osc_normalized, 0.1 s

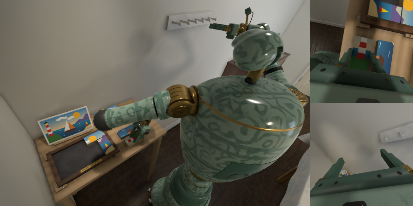R 441 -1 626, 54 84 -7, 82 -55 -16, 110. L 181 395 38, -24 43 -87, 86 51 1, 54. Camera -378 422 827, 73 -16 -66, -11 -99 11

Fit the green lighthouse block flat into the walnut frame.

[0.000, 0.000, 0.000, 0.000, 0.000, 0.000, -1.00, -0.012, 0.061, 0.074, 0.014, 0.011, -0.039, 0.20]
